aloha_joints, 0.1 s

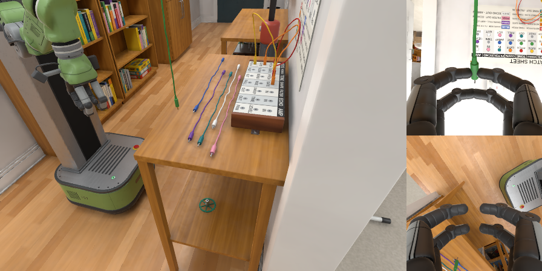R joints 26 -15 61 72 107 163 -69, 433 -368 861, 0 0 -100, -87 50 0, 16, tips 19 -16 130, 18 16 131, -18 15 131, -18 -16 131. L joints -50 50 51 29 -19 -95 -23, 662 -215 1282, 92 3 -40, -3 100 -1, 5, tips 19 11 130, 18 -11 130, -18 -5 129, -18 5 129. Torso joints 672. Base. Camera 885 -800 1183, -25 75 -61, 96 28 -4
[-0.876, 0.868, 0.885, 0.515, -0.327, -1.662, -0.399, 0.04, 0.019, 0.011, 0.130, 0.018, -0.011, 0.130, -0.018, -0.005, 0.129, -0.018, 0.005, 0.129, 0.449, -0.257, 1.056, 1.257, 1.868, 2.839, -1.201, 0.13, 0.019, -0.016, 0.130, 0.018, 0.016, 0.131, -0.018, 0.015, 0.131, -0.018, -0.016, 0.131, 0.672, 0.000, 0.000, 0.000]

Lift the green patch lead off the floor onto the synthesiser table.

[-0.877, 0.866, 0.889, 0.517, -0.325, -1.666, -0.400, 0.00, 0.019, 0.002, 0.125, 0.017, 0.003, 0.121, -0.018, 0.006, 0.121, -0.018, -0.006, 0.122, 0.448, -0.258, 1.057, 1.258, 1.868, 2.839, -1.201, 0.13, 0.019, -0.016, 0.130, 0.018, 0.016, 0.130, -0.018, 0.016, 0.131, -0.018, -0.015, 0.131, 0.672, 0.000, 0.000, 0.000]
